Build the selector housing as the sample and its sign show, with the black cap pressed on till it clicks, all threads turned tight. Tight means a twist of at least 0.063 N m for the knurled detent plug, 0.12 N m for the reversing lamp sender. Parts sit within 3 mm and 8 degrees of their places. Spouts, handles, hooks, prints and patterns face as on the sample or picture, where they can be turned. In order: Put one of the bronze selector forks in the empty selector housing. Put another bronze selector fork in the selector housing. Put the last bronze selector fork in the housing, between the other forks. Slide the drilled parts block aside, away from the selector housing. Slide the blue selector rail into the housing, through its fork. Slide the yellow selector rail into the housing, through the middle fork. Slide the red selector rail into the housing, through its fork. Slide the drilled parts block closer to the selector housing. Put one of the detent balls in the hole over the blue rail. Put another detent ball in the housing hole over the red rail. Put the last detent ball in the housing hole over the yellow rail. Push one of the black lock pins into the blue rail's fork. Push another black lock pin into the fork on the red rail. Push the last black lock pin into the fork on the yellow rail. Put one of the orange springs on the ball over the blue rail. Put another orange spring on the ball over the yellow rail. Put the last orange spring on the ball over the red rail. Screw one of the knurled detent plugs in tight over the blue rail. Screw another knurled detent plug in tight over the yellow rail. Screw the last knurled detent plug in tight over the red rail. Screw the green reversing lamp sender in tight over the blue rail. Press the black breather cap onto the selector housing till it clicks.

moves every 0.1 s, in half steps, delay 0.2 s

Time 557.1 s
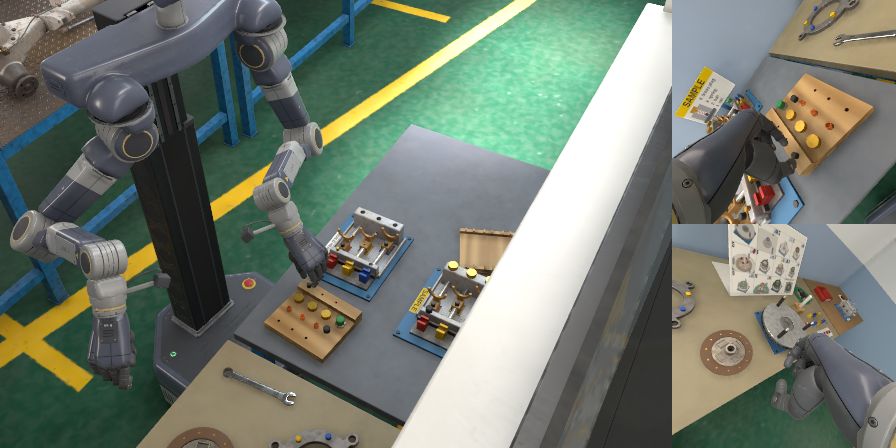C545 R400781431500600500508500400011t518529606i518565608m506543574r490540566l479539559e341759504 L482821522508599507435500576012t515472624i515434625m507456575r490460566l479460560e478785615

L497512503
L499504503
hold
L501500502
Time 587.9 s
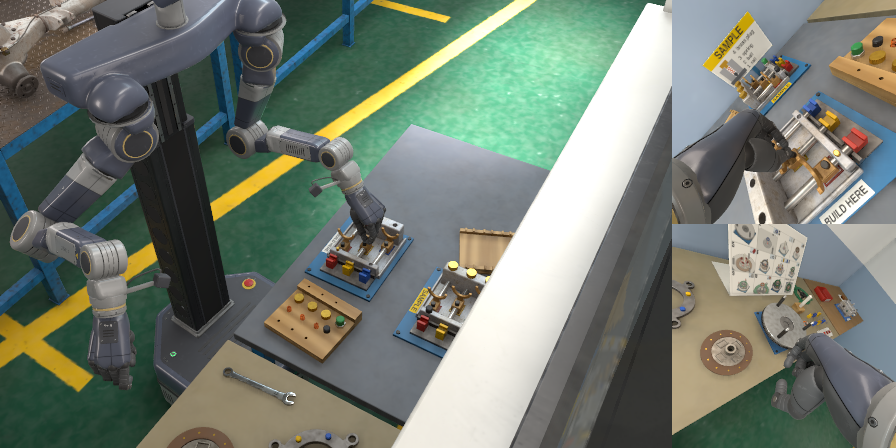C545 R400781431500600500508500400011t518529606i518565608m506543574r490540566l479539559e342759504 L518820556501600499430501571000t516452622i516437624m507456563r490457556l478458551e440787621

Lt501492497i501509498m500499500r500499500l501500500
Lm500499498r500499498l500499499
Lt500498499i500503499m500500497r500499497l500500498
Lt499506503i499498502m499501509r500502508l500502507
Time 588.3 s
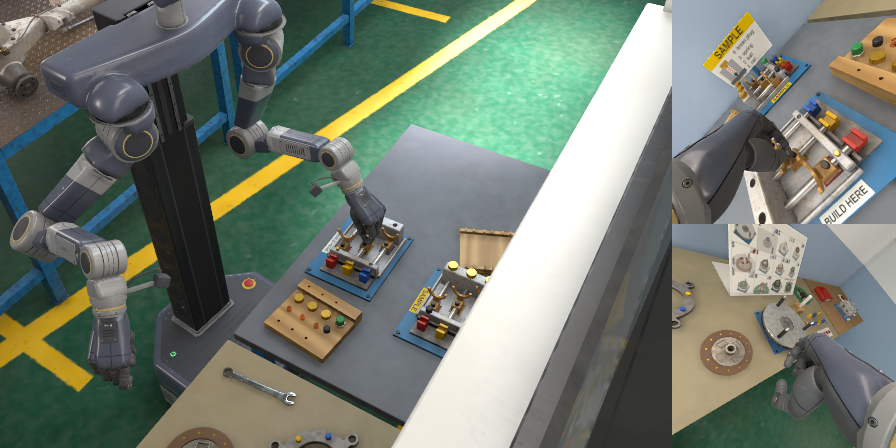C545 R400781431500600500508500400011t518529606i518565608m506543574r490540566l479539559e342759504 L518820556501600499430501571000t516451622i516439624m507455565r490458558l479459553e440787621

hold
Li500500501
Li501504500m500500503
Li501505500
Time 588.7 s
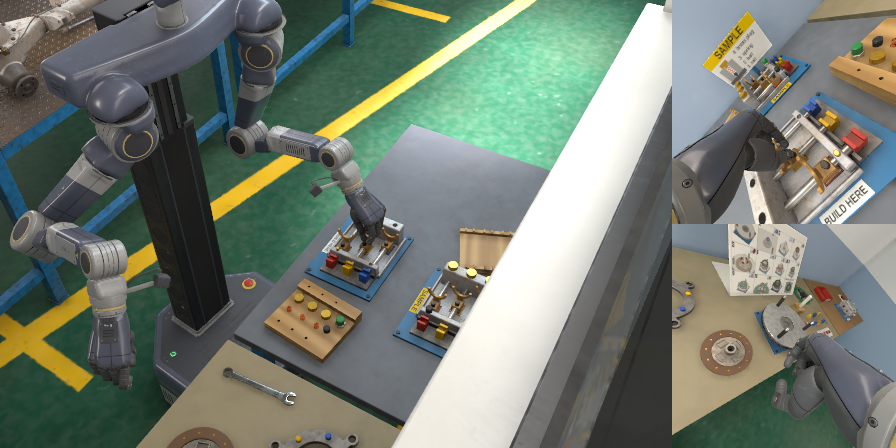C545 R400781431500600500508500400011t518529606i518565608m506543574r490540566l479539559e342759504 L518820556501600499430501571000t515456624i515438626m506456573r490460565l478461559e440787621

Li500504500
Li500505500
L501502502i500505500
L501506502i501505500
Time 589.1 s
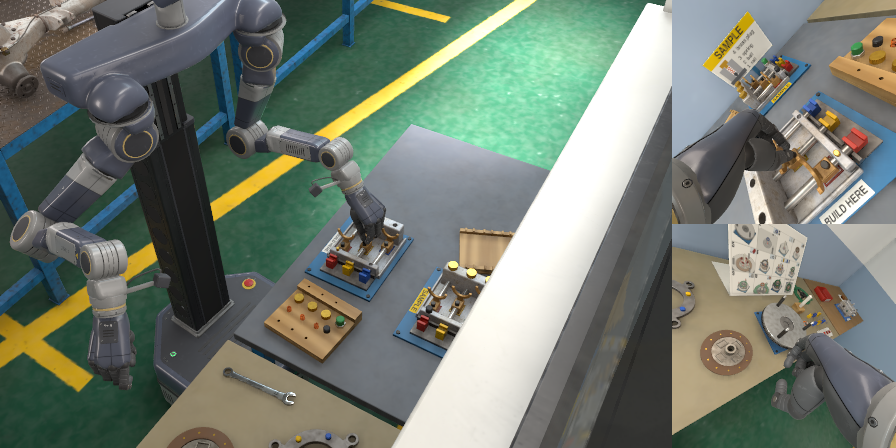C545 R400781431500600500508500400011t518529606i518565608m506543574r490540566l479539559e342759504 L518820556501600499430501571000t515457625i516442626m506457574r490460566l478461560e440787621

L499510503t500497499i500504499
L499512503t501491497i502509497m500500498r500500498l501500499
L499514503t501492497i501508497m500500497r500500497l501500497
L499518503t501491497m500500497
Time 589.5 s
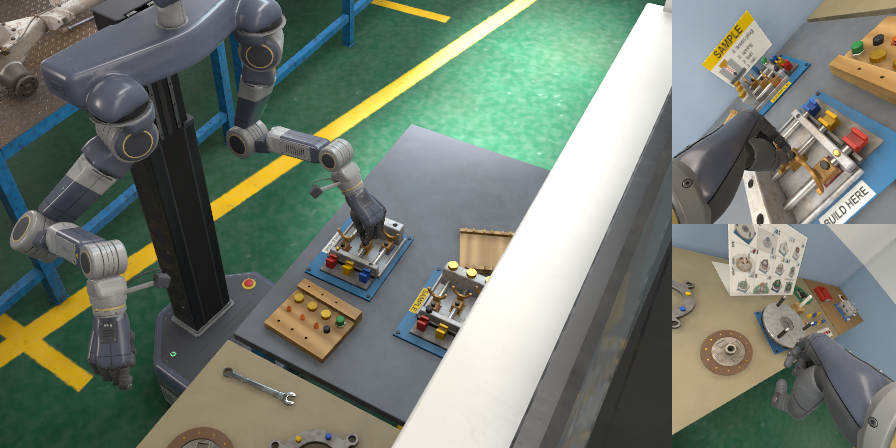C545 R400781431500600500508500400011t518529606i518565608m506543574r490540566l479539559e342759504 L518821556501600499430502571000t515457625i516446626m506457574r490460566l479461559e440787621

L499522503i501508497m500500497r500500497l500500497
L501526502t501492498m500500497l500499498
L501532502m500500497r500499498
L501536504l500499499
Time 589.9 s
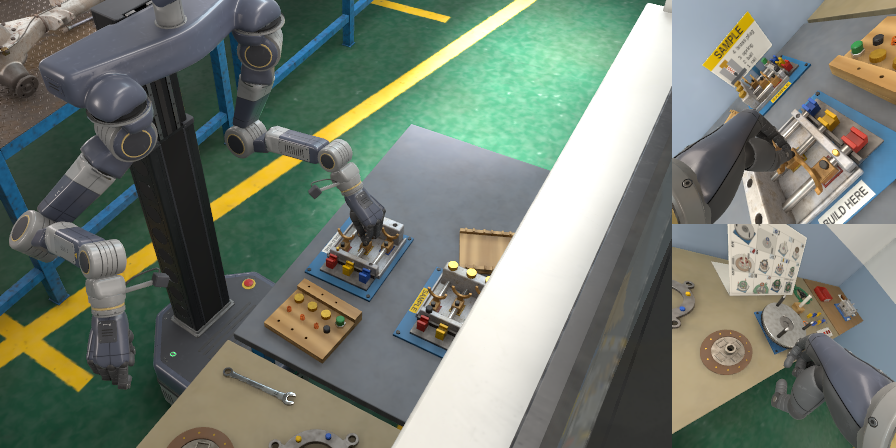C545 R400781431500600500508500400011t518529606i518565608m506543574r490540566l479539559e342759504 L518821556502600498429503571000t514456624i516445626m506457570r490460562l479461556e440787621

L501542504i502509497r500499499
L501546502
L504504500501500502500t501492497m500500499
L504504500503500503500t501491497i501511496m500499498r500500498l500500499
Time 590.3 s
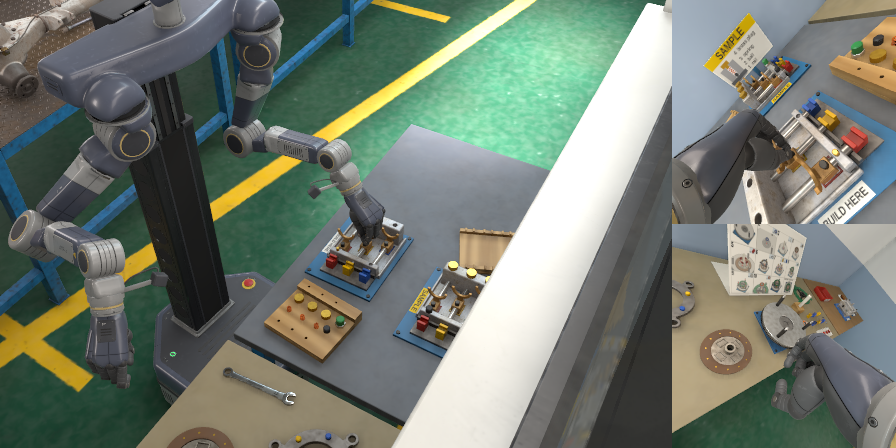C545 R399781432501600500508500400011t518529606i518565608m506543574r490540566l479539559e342759504 L518821556503600497430504571000t514455624i517445626m506456568r490459561l479460555e439787621

Lt501494498i501510497
Lt501491497i501509497r500500499
Lt501489497i501509497
Lt502488496i502511496r499499499l500500499
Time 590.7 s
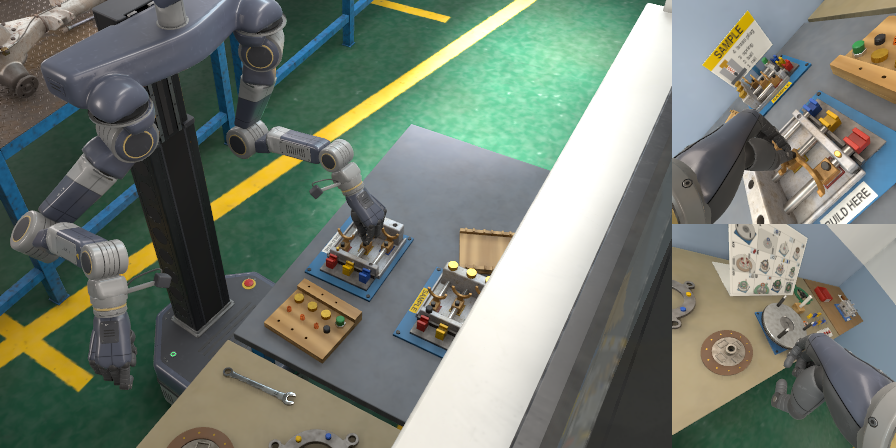C545 R400781431500600500508500400011t518529606i518565608m506543574r490540566l479539559e342759504 L519821556502600499429502571000t515457625i516446626m506456566r490459559l478460554e440787621

L499502503501500502500t502487495i502512495m500500499l500499499
L499492503t502486495i502513495m500500498r500499498l500499498
L497478499t502487495
L493460492t501495498i501507497m500501501r500501501l501501501
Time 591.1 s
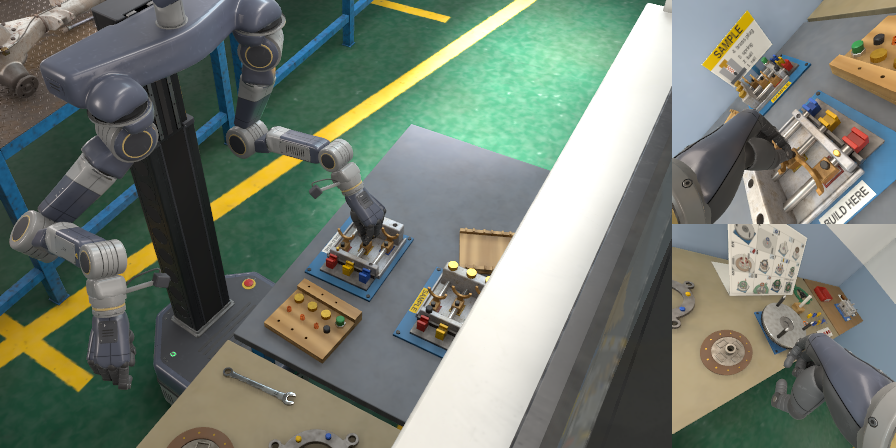C545 R400781431500600500508500400011t518529606i518565608m506543574r490540566l479539559e342759504 L518821556501600499429501571000t514455624i516446626m506455566r490458558l478459553e440787621

L483452483t501508500i500496499m500502504r500501505l501502505
L468460461501500502500t501515500i499489500m500501508r500502508l500501504
L456474440t501514500
L448490425m500499504r500501503l500500502
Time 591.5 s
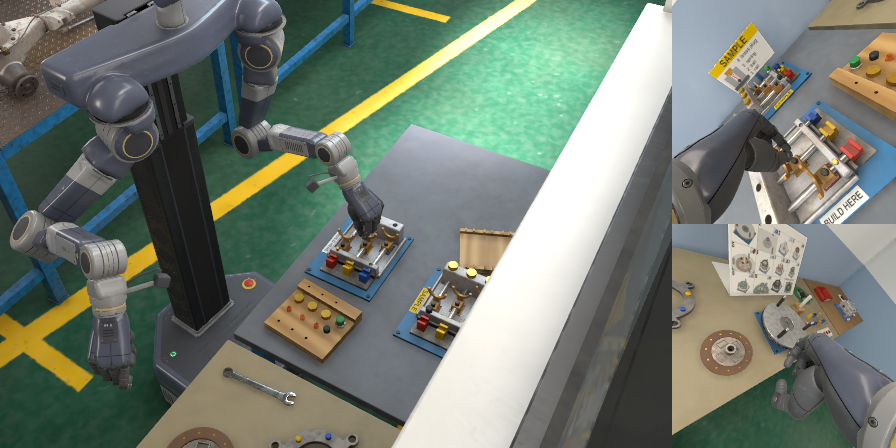C545 R400781431500600500508500400011t518529606i518565608m506543574r490540566l479539559e342759504 L516813553501600499429501571000t515459624i516445625m506457568r490459561l479460555e444788622

L442502419500498500500t500504500m500500502r500500502
L439510418
L439512418m500500501l500500502
L439512418498498501500
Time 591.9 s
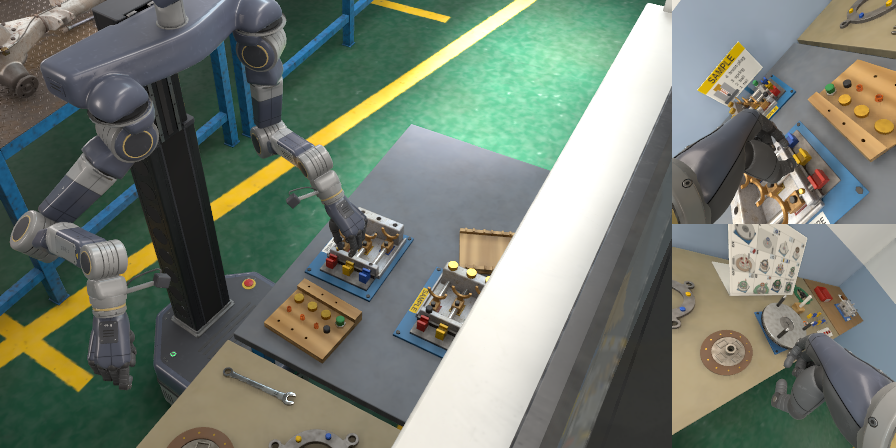C545 R400781431500600500508500400011t518529606i518565608m506543574r490540566l479539559e342759504 L504811536500600500429500570010t515471624i515435626m506457574r490460566l478460558e455789622

L438514416
L439516418499498503500l501501501
L442518419e558472421
L446524426500498500500e539472423
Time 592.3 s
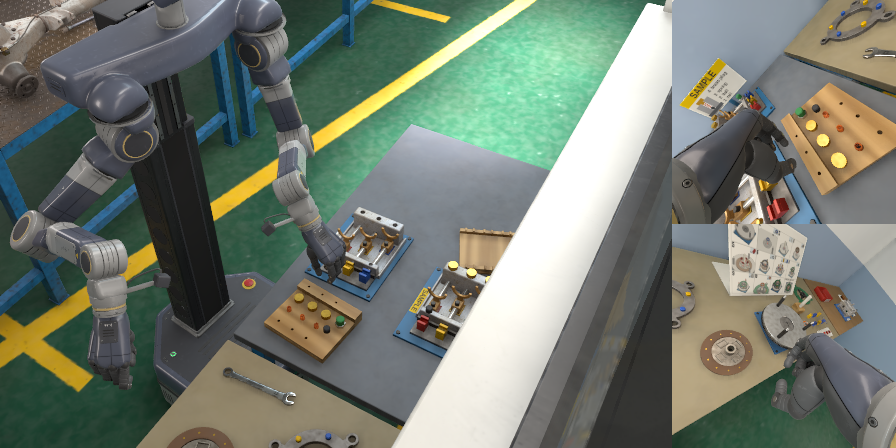C545 R400781431500600500508500400011t518529606i518565608m506543574r490540566l479539559e341759504 L491814517501600500428500570011t515472625i515435626m506456574r490460566l478460559e473787613

L456528440e518476433
L471524464
L485518484
L495512498
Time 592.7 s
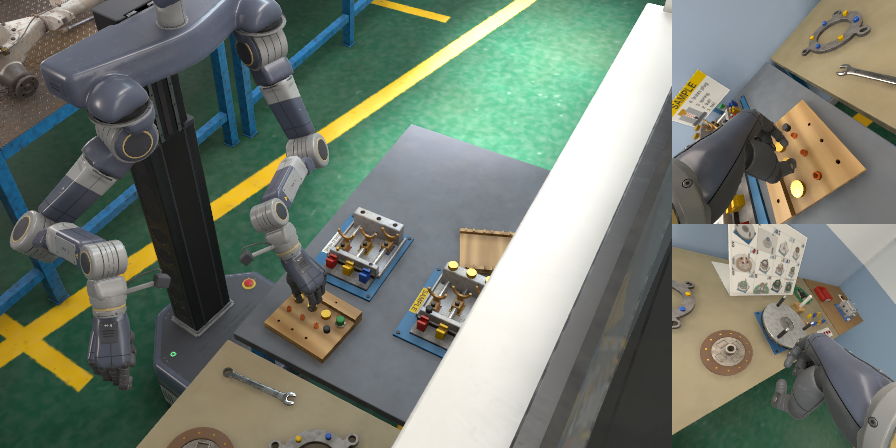C545 R400781431500600500508500400011t518529606i518565608m506543574r490540566l479539559e341759504 L480820502501600501427500569011t515472625i515435626m506456574r490460566l479461560e482781597

L498506501
hold
hold
L501500502
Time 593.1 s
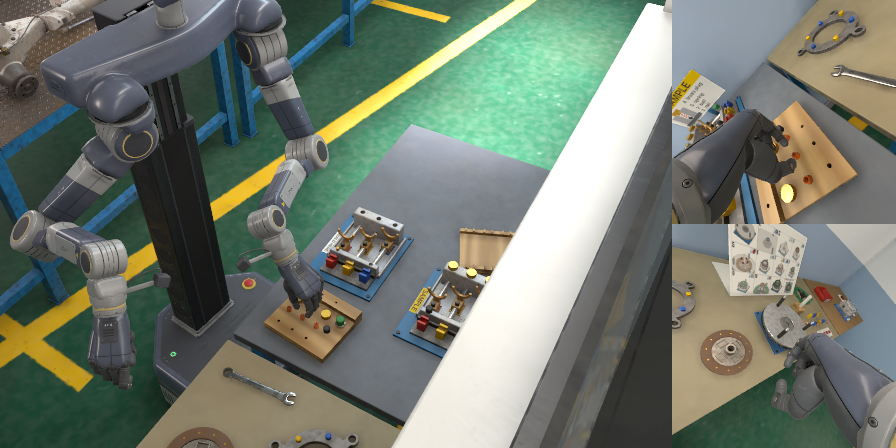C545 R400781431500600500508500400011t518529606i518565608m506543574r490540566l479539559e341759504 L479822501500600500427500569011t515472625i515435626m506456574r490460566l479461560e481780595

L499510503
L500520504
L498524505498498501500
L499520503
L501512502500500500500
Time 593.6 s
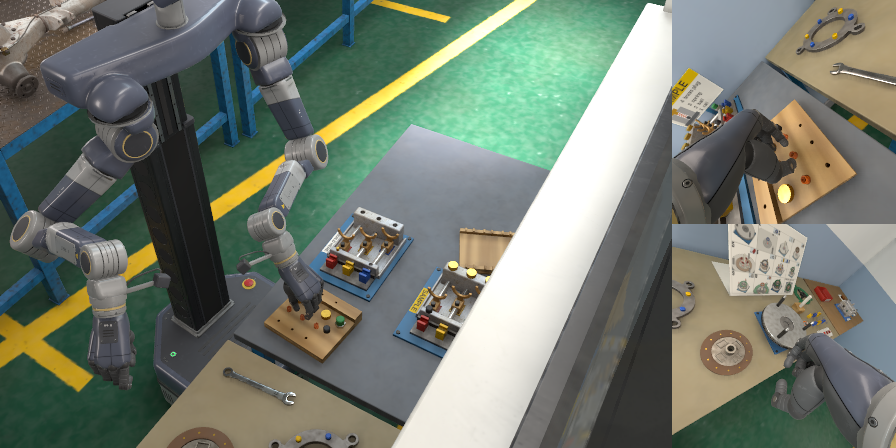C545 R400781431500600500508500400011t518529606i518565608m506543574r490540566l479539559e341759504 L479825501500600500427500569011t515472625i515435626m506456574r490460566l479461560e481781595

L501504502
hold
Lt500495500i500505500
Li500506500
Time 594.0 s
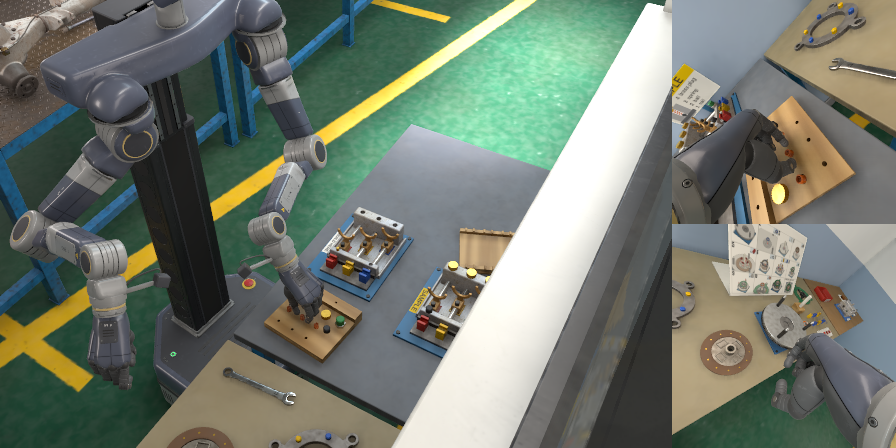C545 R400781431500600500508500400011t518529606i518565608m506543574r490540566l479539559e341759504 L479828501500600500427500568011t515472625i515435626m506456574r490460566l479461560e480781596

Lt500495500i501506500
Lt500495500i501507500
Lt500495500i501507500
Lt500495500i501508499
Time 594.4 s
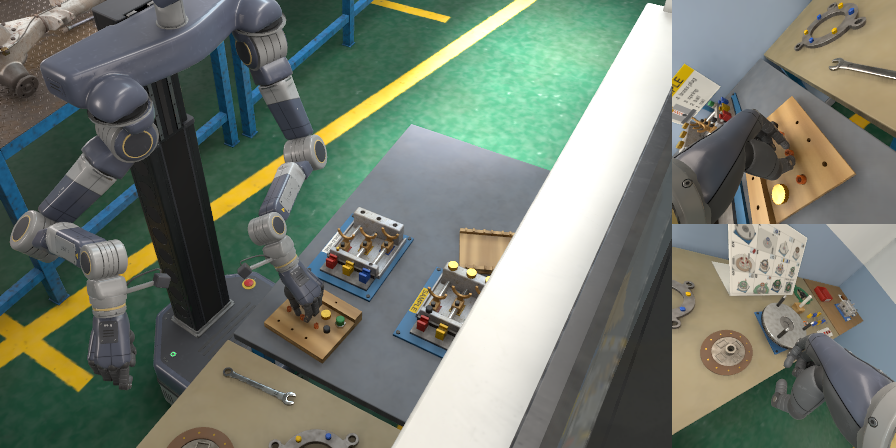C545 R400781431500600500508500400011t518529606i518565608m506543574r490540566l479539559e341759504 L479828501500600500427500568003t515466625i516440626m506456574r490460566l479461560e480781596

Lt500496498i501507497r500500499l500500499
Lt500492497i501509496m500500497r500500497l500500497
L499498503t501491497l501500497
L499488503t501494498i501505498m500500497r500500497
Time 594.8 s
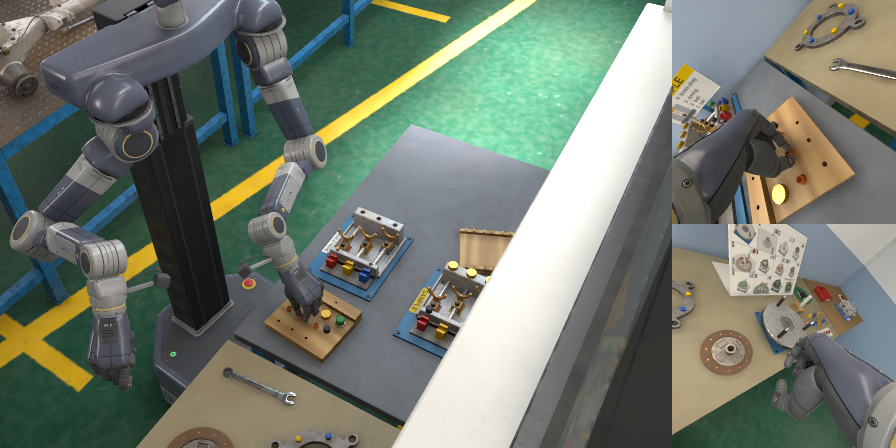C545 R400781431500600500508500400011t518529606i518565608m506543574r490540566l479539559e341759504 L479828501500600500427500568001t515466625i516443626m506456574r490460566l479461559e480781596

L501474502t501495499i501504499m500500497r500500497l500499498
L501458504m500500497
L505448507r500499498
L516446520501500502500l500499499
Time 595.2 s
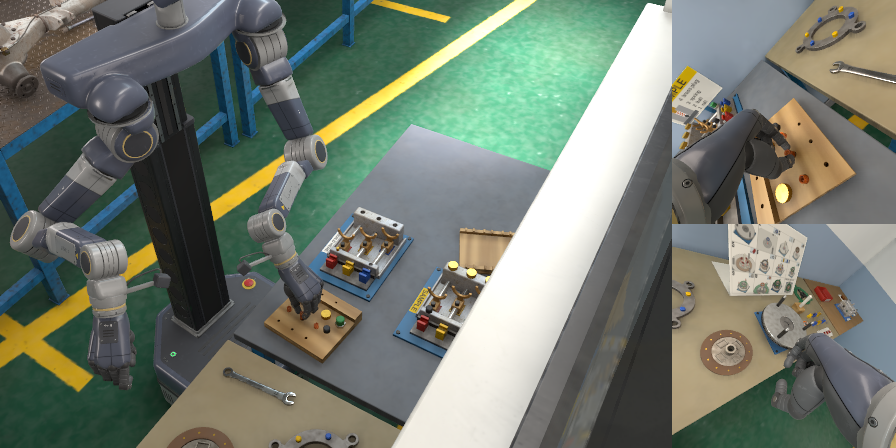C545 R400781431500600500508500400011t518529606i518565608m506543574r490540566l479539559e341759504 L479824501500600500427500568001t515465625i516443626m506456570r490460562l479461556e481781595

L532448535501500504500
L551458556504500505500e509508540
L565470570506500504500e503512554
L570482578506500504500
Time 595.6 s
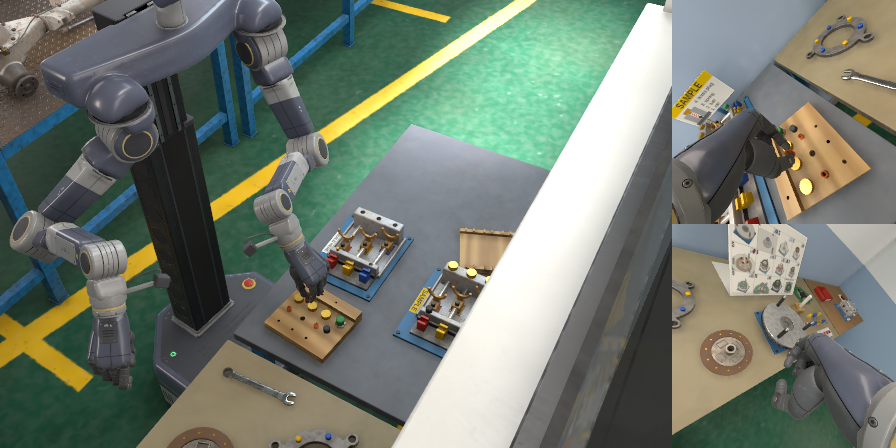C545 R400781431500600500508500400011t518529606i518565608m506543574r490540566l479539559e341759504 L484813506498600501427498568001t515465625i516443626m506456568r490459561l479459555e482781598

L573488579506500504500
R499500503 L573492581505500507500t501494498i500506498
L575492581505500507500i500507498m500500499r499499499
L575494579506500504500t501493498i501508498m500500498l500500499
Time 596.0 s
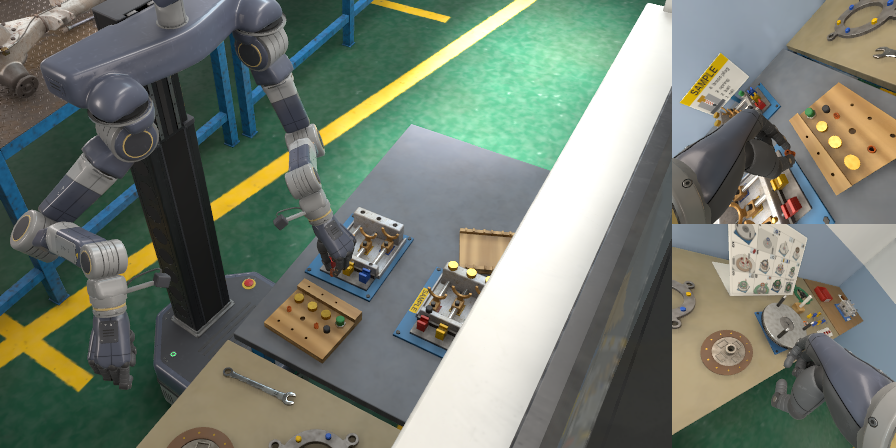C545 R400781431500600500508500400011t518529606i518565608m506543574r490540566l479539559e341759504 L501809525493600505427492568000t515465625i516443626m506456568r490459561l478459555e478785613

L573494579506500504500t501492498m500500498r500499498l500500498
L573494581507500506500i501508497m500499498r500499498
L575494581507500506500m500499498e509498518
L575494579506500504500
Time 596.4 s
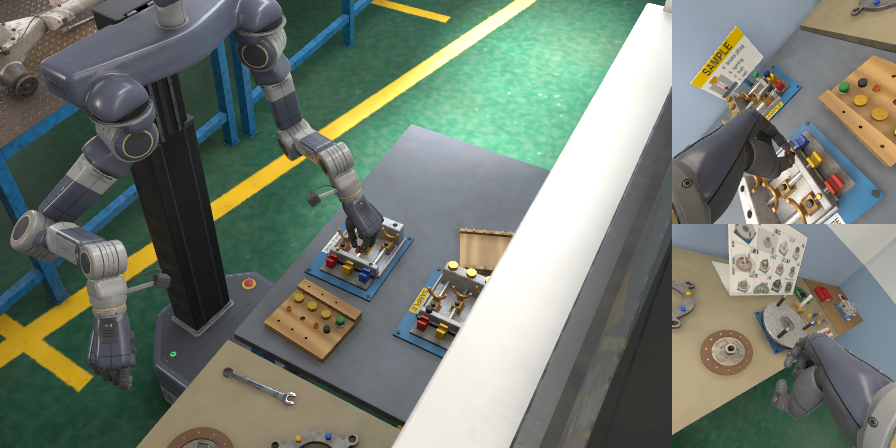C545 R400781431500600500508500400011t518529606i518565608m506543574r490540566l479539559e342759504 L518808542489599509428486568000t515465625i516443626m506456566r490458559l478459553e473787619

L573498579506500504500
L569504575506500504500
L561508567506500504500t501493498i501506498
L541512546503500503500i501507498
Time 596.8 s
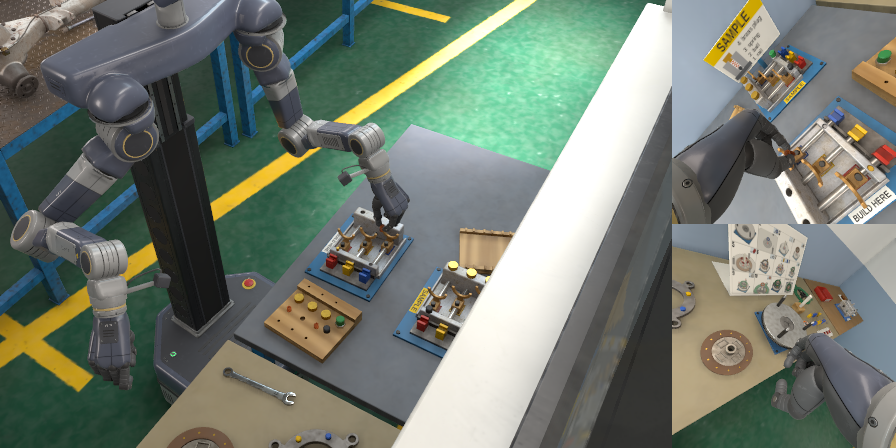C545 R400781431500600500508500400011t518529606i518565608m506543574r490540566l479539559e342759504 L533807559485598513428480567001t515465625i516443626m506455565r490458558l478459553e476786622

L520514525i501506498
L508510510t502494498
L501504504t502495499i501505499m500501501r500501501l501500501
Lt501495499m500501502
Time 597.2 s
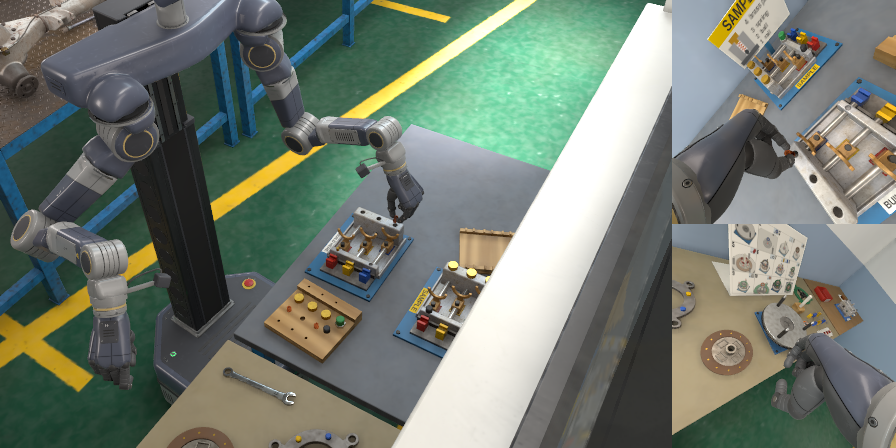C545 R400781431500600500508500400011t518529606i518565608m506543574r490540566l479539559e341759504 L539810566484598514429478567001t515465625i516443626m506455565r490458558l478459553e477786623

Lr500501502
Lt500495498m500500502l500500501
L499500503
hold
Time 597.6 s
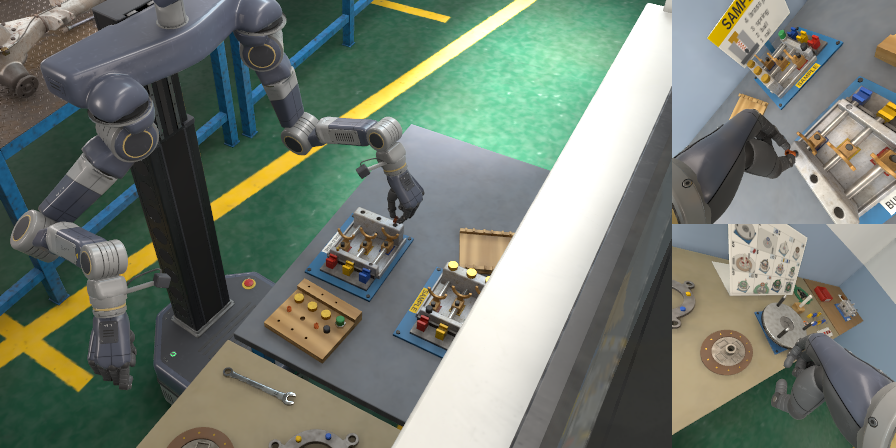C545 R400781431500600500508500400011t518529606i518565608m506543574r490540566l479539559e341759504 L539810566484598515429478567001t516465625i516443626m507456567r490459560l479460554e477786623

L499504503499500503500
L499510503497500503500
L501510502
L501508502
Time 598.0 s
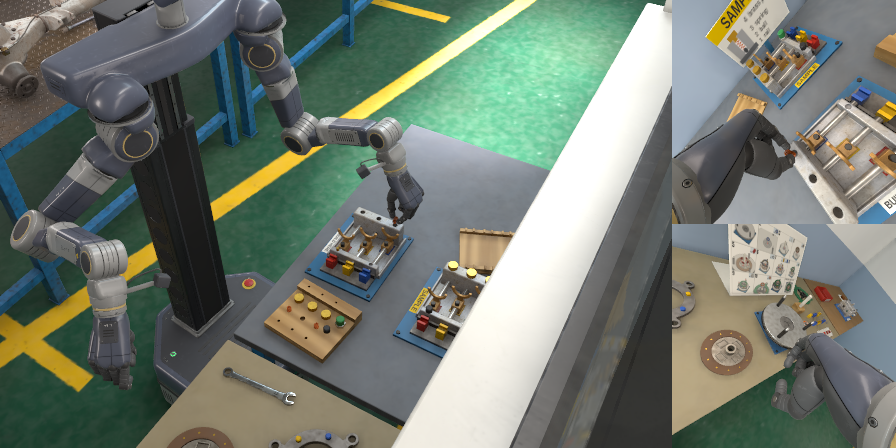C545 R400781431500600500508500400011t518529606i518565608m506543574r490540566l479539559e342759504 L539811566483598514429478567000t516465624i516443626m507456568r490459560l478460554e477786623

L500504500
L500502500
L500500500497500497500
L499500503493500494500
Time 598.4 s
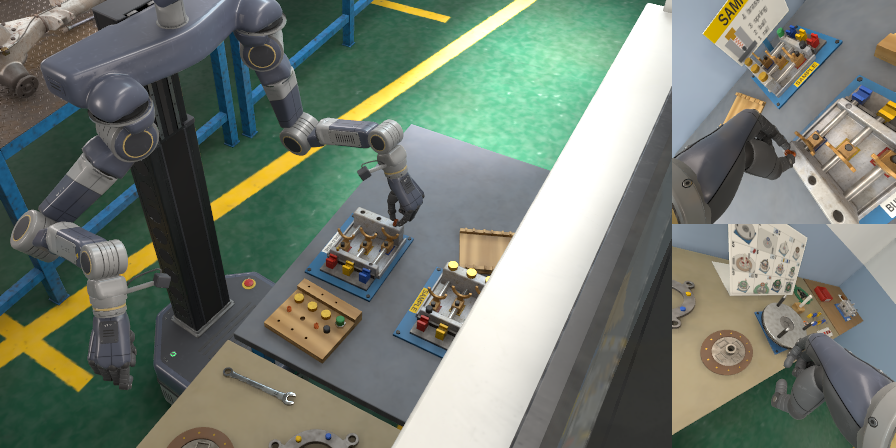C545 R400781431500600500508500400011t518529606i518565608m506543574r490540566l479539559e342759504 L540813565483598513429478567000t516465624i516443626m507456568r490459560l478460554e476786623

L496500506489500489500
L495500508486500486500
L493504509485500482500
L492504507485500484500
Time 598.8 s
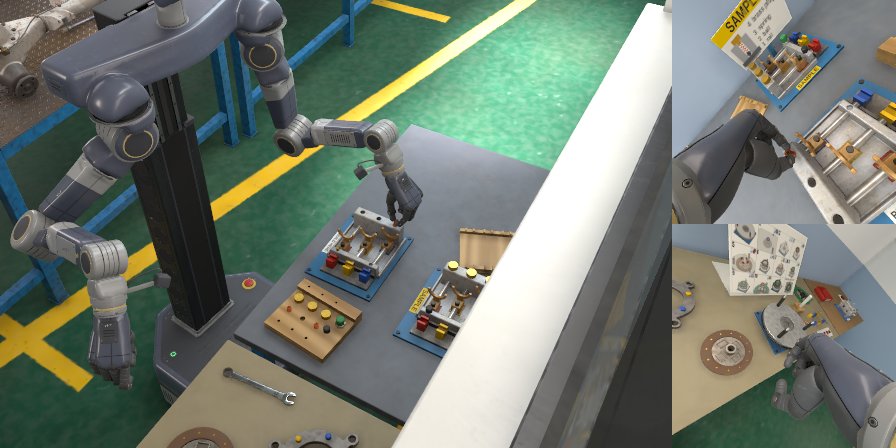C545 R400781431500600500508500400011t518529606i518565608m506543574r490540566l479539559e342759504 L539813566490599506428488568000t516465624i516443626m507456568r490459560l478460554e469788623

L496502506490500491500
hold
hold
hold
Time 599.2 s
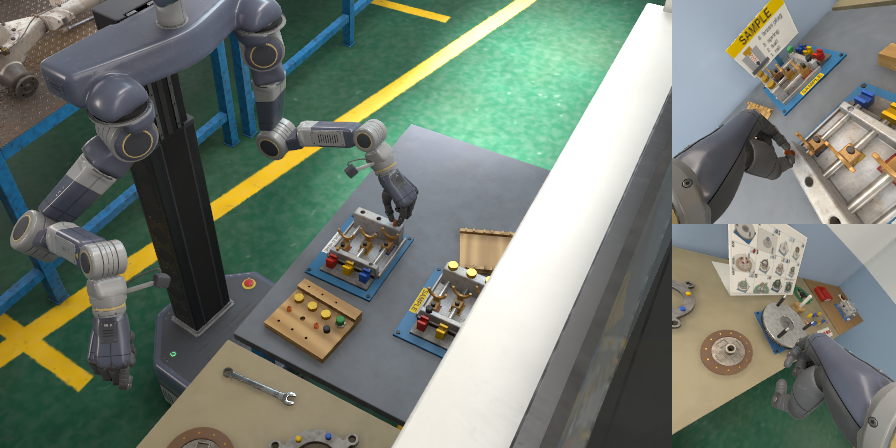C545 R400781431500600500508500400011t518529606i518565608m506543574r490540566l479539559e342759504 L539814566498600499427499569000t516465624i516443626m507456568r490459560l478460554e460789622

Lt500497499i500504498
L498498501t500499500i500501500
Lt500501500i500499500
L499496503t500502500i500498500
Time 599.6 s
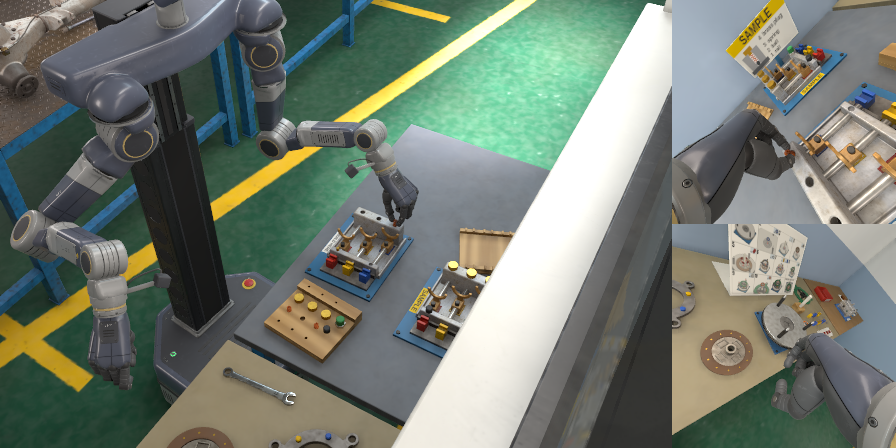C545 R400781431500600500508500400011t518529606i518565608m506543574r490540566l479539559e342759504 L539814566497600499427499569001t516465624i516442626m507456568r490459560l478460554e460789622

L498488501t500503500i500497500
L493478494500502500500t500499500i500499500
L479478472500508500500t500504500i499494500m500500502r500500502l500500501
L462482450499512498500t500504500i499494499l501501503
